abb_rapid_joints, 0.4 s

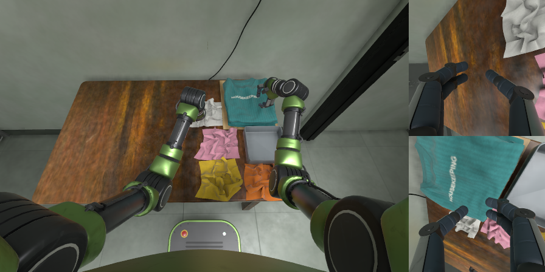R joints 13 23 83 37 -59 138, 716 -280 207, 28 14 -95, -87 -38 -32, 30, tips 0 -24 146, 12 23 147, -12 23 147. L joints -21 21 86 2 -93 81, 646 93 187, 48 47 -74, -25 -73 -63, 29, tips 0 24 146, 12 -23 147, -12 -23 147. Torso joints 680. Base. Head 0 60. Camera 101 -1 919, 50 0 -87, 0 -100 0
T_ROB_R: MoveAbsJ [12.9,23.0,82.8,36.8,-59.2,138.2], vmax, fine, tool0;
T_ROB_R: g_MoveTo 29.6;
T_ROB_R: Set_thumb [0.0,-23.8,145.5];
T_ROB_R: Set_index [11.5,22.9,146.6];
T_ROB_R: Set_middle [-11.5,22.9,146.7];
T_ROB_L: MoveAbsJ [-20.9,20.8,86.0,1.7,-93.4,81.0], vmax, fine, tool0;
T_ROB_L: g_MoveTo 29.4;
T_ROB_L: Set_thumb [0.0,23.8,146.0];
T_ROB_L: Set_index [11.5,-22.9,146.7];
T_ROB_L: Set_middle [-11.5,-22.6,146.8];
Set_torso [679.9];
Set_base [0.0,0.0,0.0];
Set_head [0.0,60.1];

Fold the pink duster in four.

T_ROB_R: MoveAbsJ [10.3,17.1,89.9,32.6,-63.2,141.5], vmax, fine, tool0;
T_ROB_R: g_MoveTo 29.7;
T_ROB_R: Set_thumb [0.0,-23.9,145.5];
T_ROB_R: Set_index [11.5,23.0,146.5];
T_ROB_R: Set_middle [-11.5,23.4,146.6];
T_ROB_L: MoveAbsJ [-22.8,17.4,87.8,3.6,-85.8,100.6], vmax, fine, tool0;
T_ROB_L: Set_thumb [0.0,23.8,145.9];
T_ROB_L: Set_index [11.5,-23.4,146.7];
T_ROB_L: Set_middle [-11.5,-22.7,146.7];
Set_base [0.0,0.1,0.0];
Set_head [0.1,60.1];
